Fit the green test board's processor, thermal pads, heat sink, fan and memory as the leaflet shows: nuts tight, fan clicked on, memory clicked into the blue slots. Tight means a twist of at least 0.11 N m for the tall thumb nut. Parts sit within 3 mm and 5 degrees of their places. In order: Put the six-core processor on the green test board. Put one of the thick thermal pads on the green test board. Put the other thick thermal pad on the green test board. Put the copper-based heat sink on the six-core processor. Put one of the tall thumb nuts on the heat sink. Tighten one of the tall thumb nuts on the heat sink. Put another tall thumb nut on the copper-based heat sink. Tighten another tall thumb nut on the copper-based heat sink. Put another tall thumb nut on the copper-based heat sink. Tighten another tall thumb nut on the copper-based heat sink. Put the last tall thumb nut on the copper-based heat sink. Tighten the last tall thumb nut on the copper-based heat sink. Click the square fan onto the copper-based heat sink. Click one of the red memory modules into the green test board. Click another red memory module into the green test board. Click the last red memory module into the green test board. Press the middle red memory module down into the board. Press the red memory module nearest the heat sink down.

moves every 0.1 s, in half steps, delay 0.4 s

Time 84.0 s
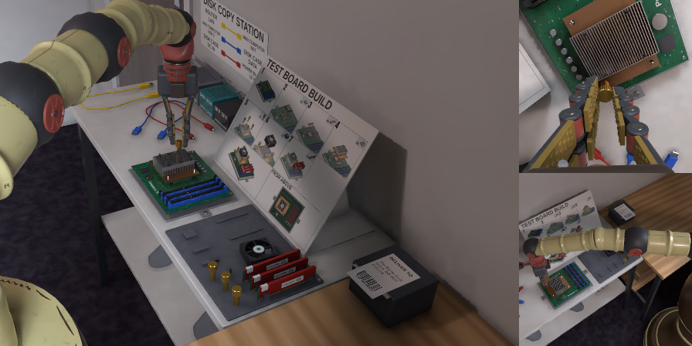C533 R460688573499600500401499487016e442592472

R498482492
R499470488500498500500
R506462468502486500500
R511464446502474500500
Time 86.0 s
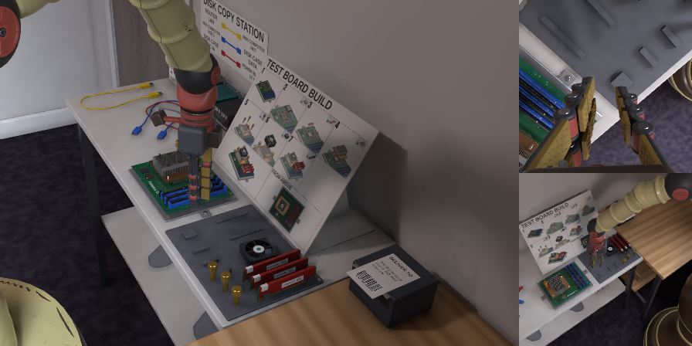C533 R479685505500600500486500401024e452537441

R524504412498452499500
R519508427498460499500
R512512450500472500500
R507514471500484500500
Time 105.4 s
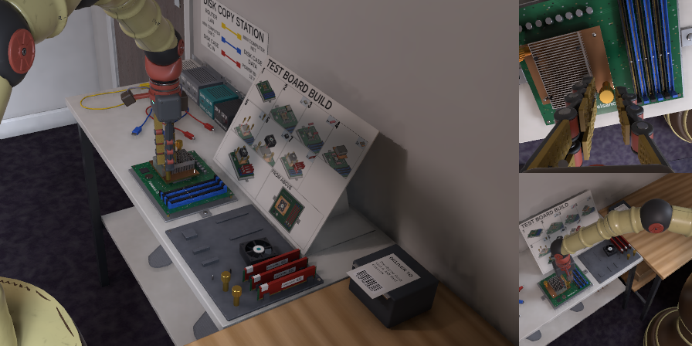C533 R457688546500600500546500411023e440558460

R500496498500370500500
R500496498500370500500
R499494496500370500500
R499496496500370500500
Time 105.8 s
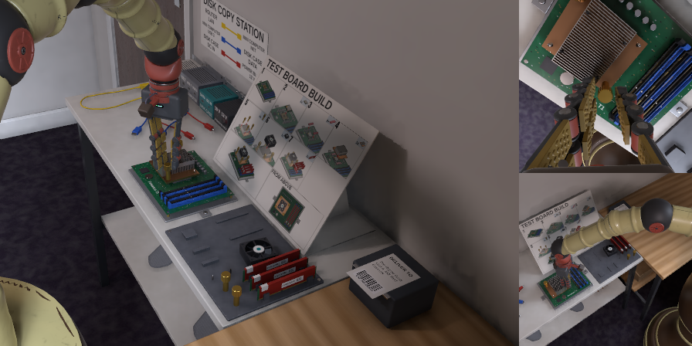C533 R457688546500600500598500480023e440558460

R499496496500370500500
R499496496502370500477
R500496498502370500500
R501494498500380500500
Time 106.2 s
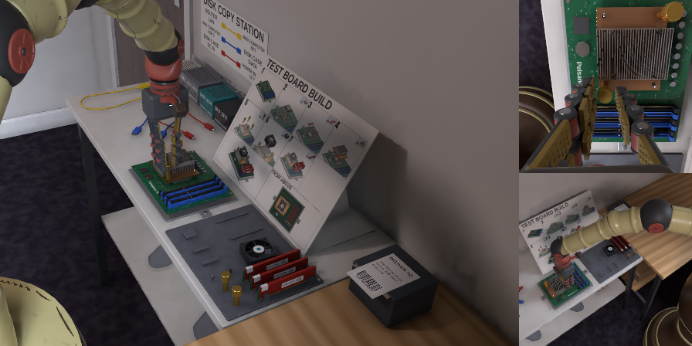C533 R457688546500600500576500564023e440558460

R500496498500420500500
hold
R499496496
hold
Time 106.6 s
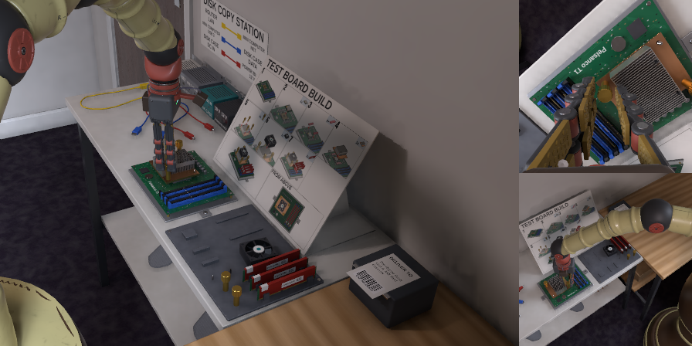C533 R457688546500600500497500600023e440558460

hold
hold
hold
R500496498500550500500
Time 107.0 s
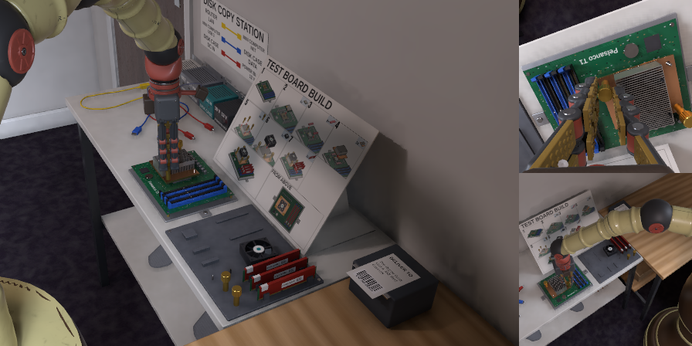C533 R457688546500600500473500596016e440558460

R500498498500600500500
R500498498500628500500
R500498498500630500500
R500498498500630500500
R500498498500630500500
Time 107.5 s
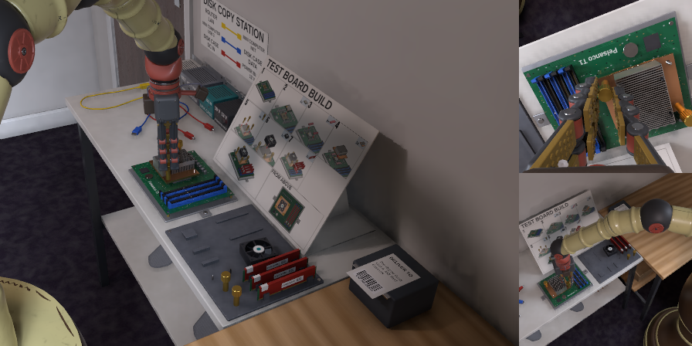C533 R457688546500600500483500599016e440558460

R500498500500630500500
R500498500500632500500
R500498500502632500500
R500498500502632500500
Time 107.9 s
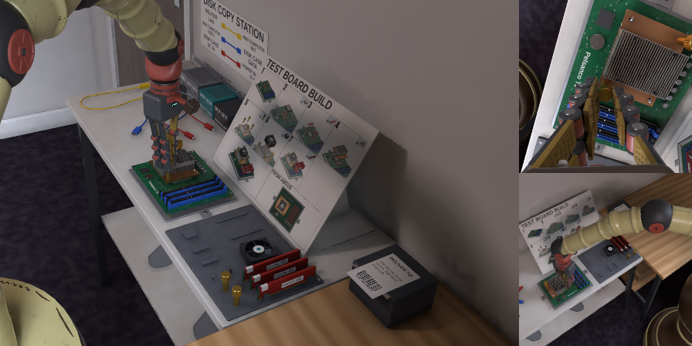C533 R457688546500600500566500576016e440558460

R500498500502630500500
R500498500502630500500
R500498500502630500500
R502498500500632500500
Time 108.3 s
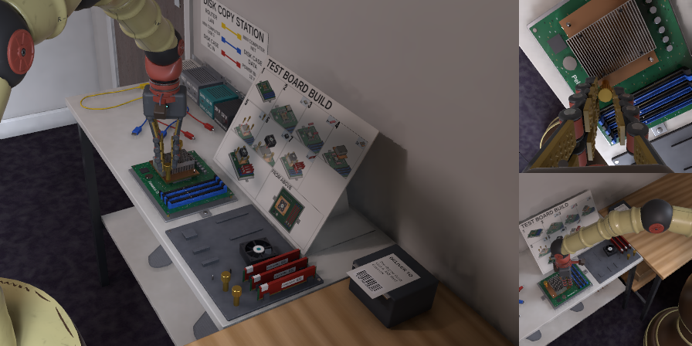C533 R457688546500600500600500496016e440559460

R502498500500632500500
R502498500500632498500
R502498500500630498500
R502498500500630498500
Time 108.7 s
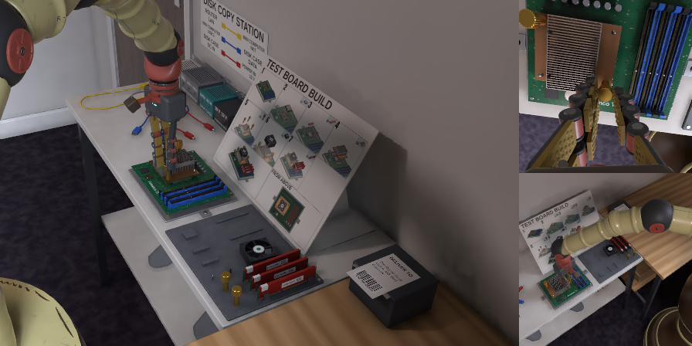C533 R457688546500600500559500420016e440558460

R501498498502630500500
R503498497502632500500
R503498497500632498500
R501498498500622498510
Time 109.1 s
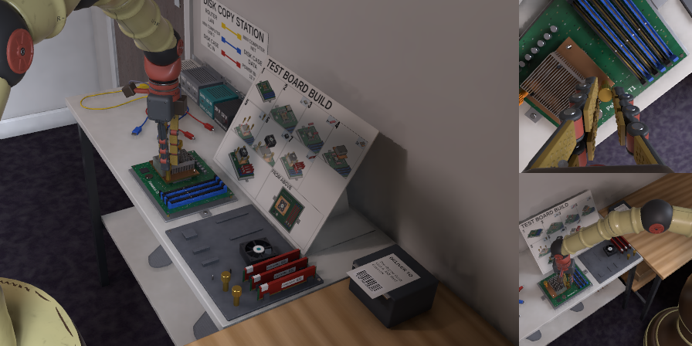C533 R457688546500600500474500403016e440559460

R501498498500580498507
R501498498502534500500
hold
hold
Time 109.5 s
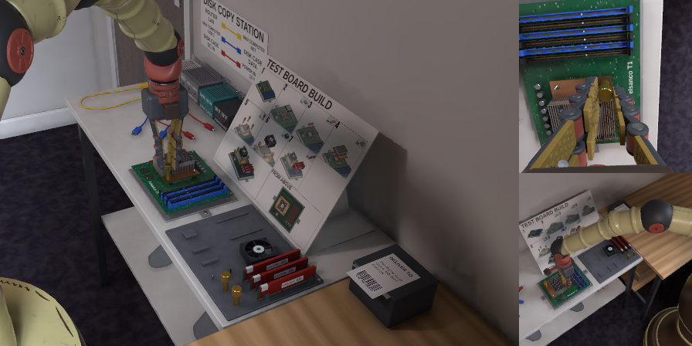C533 R457688546500600500408500461016e440559460

R501498496500500498500
R499496496500492498500
R497494497500450500500
R499494496500404500500
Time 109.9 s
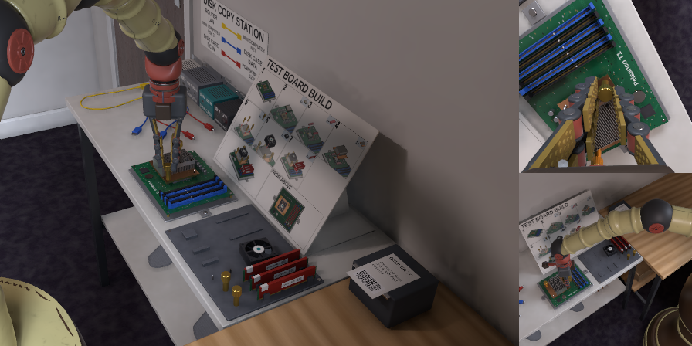C533 R457688546500600500400500495019e440559460

R499494496500376500500
R499496496500370500500
R500496498500370500500
R501496498500370500500
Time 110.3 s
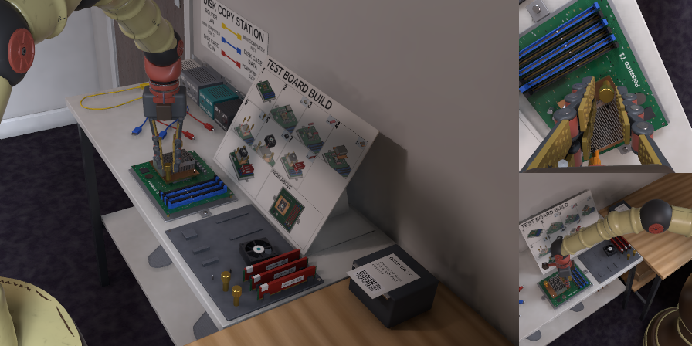C533 R457688546501600500401501483023e440559460

R499496496500370502500
R499496496500370502500
R499496496500372500500
R501496498500372500500
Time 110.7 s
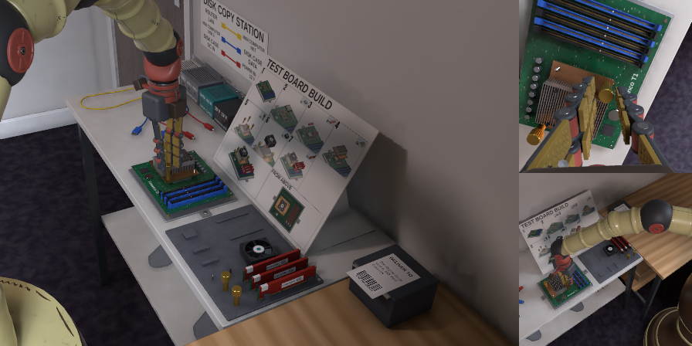C533 R457688546501600500449501414023e440558460

R500496498500370500500
R500496498500370500500
R499496496502370500500
R499496496500370500500
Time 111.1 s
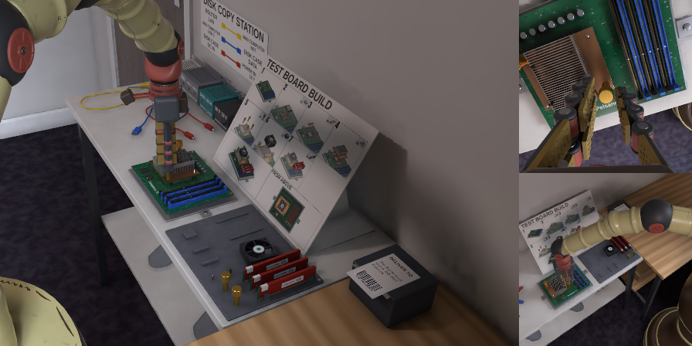C533 R457688546500600500536500407023e440558460

R499496496500370500500
R500496498500370500500
R500496498500370500500
R501496496500370500500
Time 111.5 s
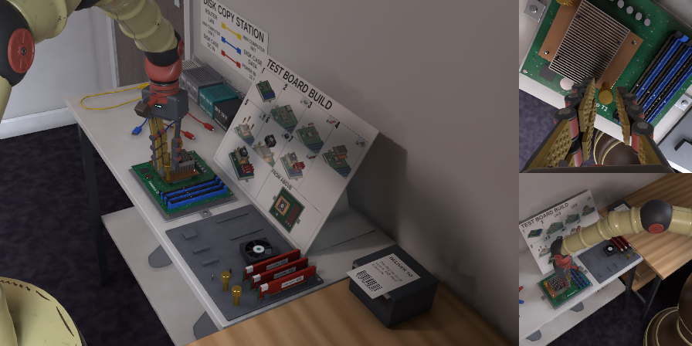C533 R457688546500600500595500469023e440558460

R499496496500370500500
R499494496500372500500
R500494498500372500500
R500496498500370502477
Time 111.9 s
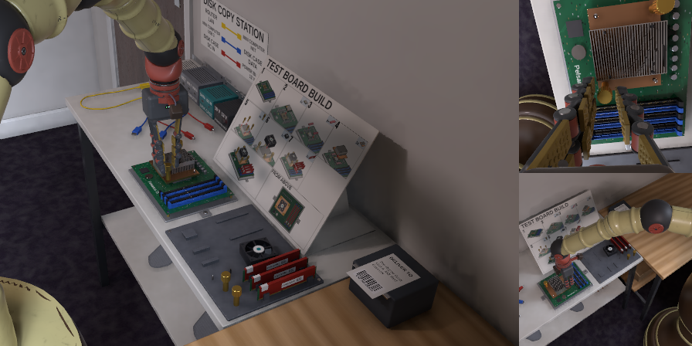C533 R457688546500600500583500556023e440559460

R500496498500370502500
R499496496502378500500
R499494496502420500500
R499496496500466500500
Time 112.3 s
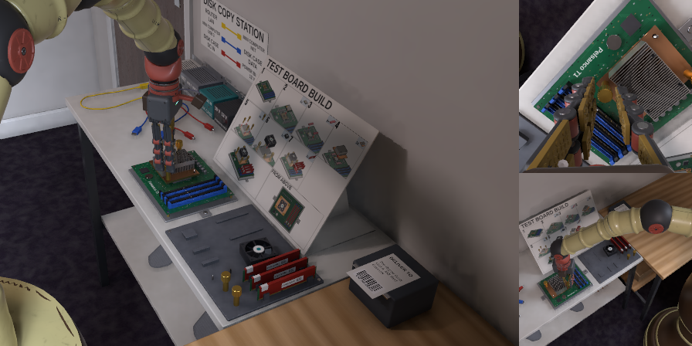C533 R457688546500600500509500600023e440559460

hold
Re501506512
hold
hold
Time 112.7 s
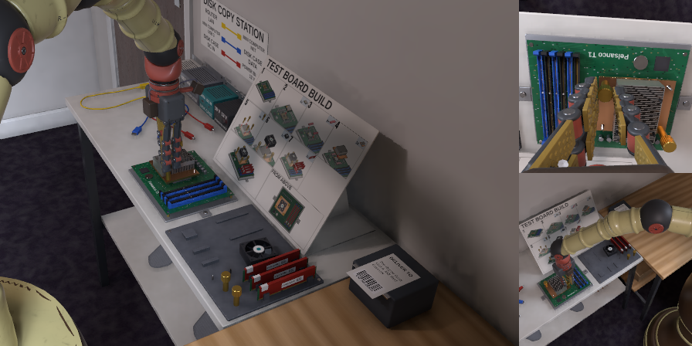C533 R457688546500600500436500577017e440559460

hold
R499494496500550500500
R499494496500600500500
R499494496500628500500
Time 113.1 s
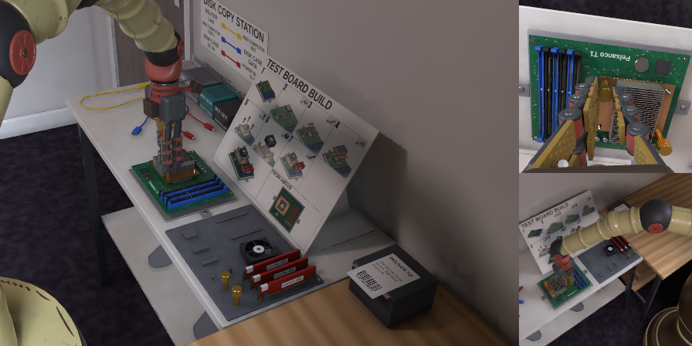C533 R457688546500600500434500575016e440558461

R499494496500628500500
R500494498500630500500
R498494499500630500500
R498494499500630500500
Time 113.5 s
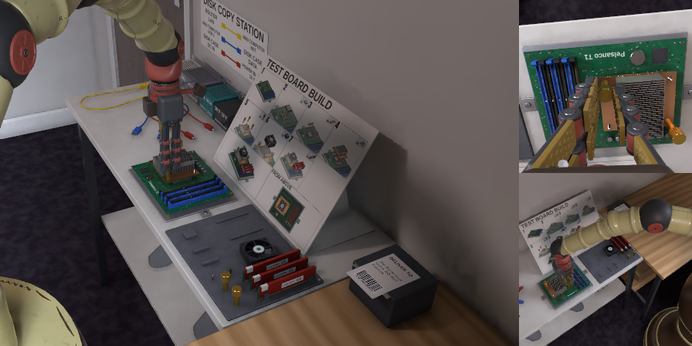C533 R457688546500600500461500592016e440558460

R498494499500630500500
R498494500500630500500
R500494500500630500500
R500494500502630500500
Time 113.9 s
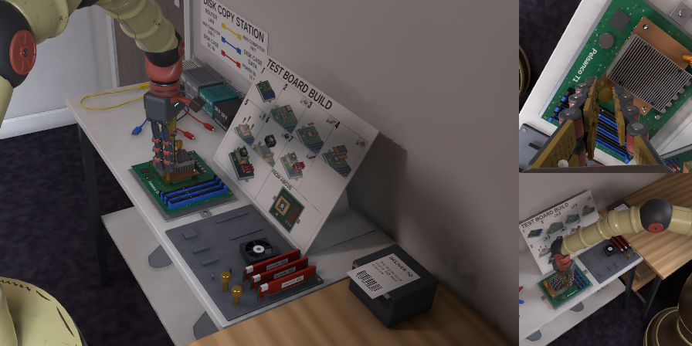C533 R458688546500600500548500588016e440558460

R500494500502630500500
R500494500502630500500
R500496502500630500500
R500496502500630500500
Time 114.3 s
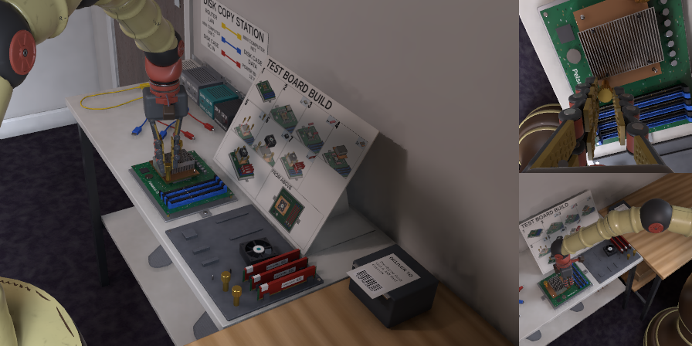C533 R457688546500600500598500518016e440558460

R502496501502628500500
R502496500501628498500
R502496500501630498500
R502496500500630498500
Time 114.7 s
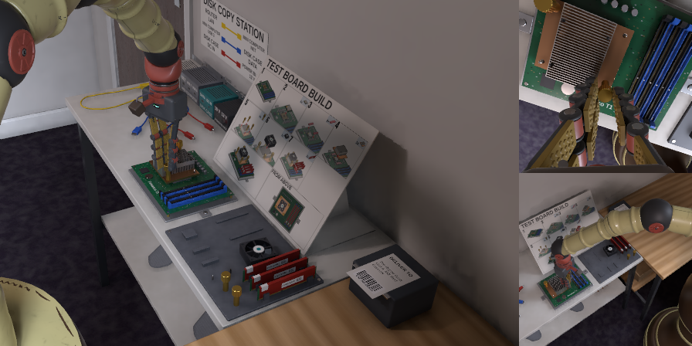C533 R457688546500600500575500434016e440558460

R502496500500630500500
R504496499502630500500
R503496497501630498500
R503496497500630498500
